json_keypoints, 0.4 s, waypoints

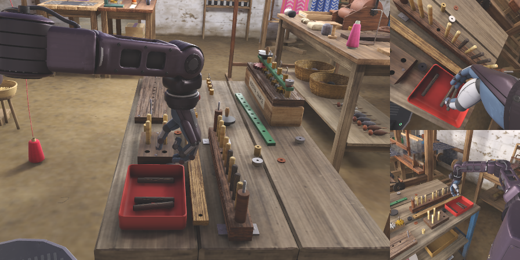R 441 -388 111, -52 25 -81, 74 -35 -58, 30, tips 12 18 104, 20 61 105, 6 61 105, -8 34 55, -18 33 50. Base. Camera 218 -1013 482, 37 82 -43, 92 -39 5
{"arm": {"points": [503.7, -417.8, 208.5, 422.6, -379.3, 125.1, 459.2, -396.4, 96.3], "thumb": [12.5, 18.3, 104.0], "index": [20.2, 60.5, 105.3], "middle": [5.6, 60.6, 105.1], "ring": [-8.1, 33.9, 55.3], "little": [-17.6, 33.2, 50.2]}, "base": [0.0, 0.0, 0.000]}

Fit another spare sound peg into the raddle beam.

{"arm": {"points": [495.1, -256.5, 242.5, 458.1, -242.0, 126.6, 504.2, -259.2, 120.3], "thumb": [12.5, 18.4, 104.0], "index": [20.0, 61.4, 105.3], "middle": [5.6, 60.5, 105.1], "ring": [-8.1, 34.0, 54.6], "little": [-17.4, 33.2, 50.4]}, "base": [-0.1, 0.1, 0.000]}
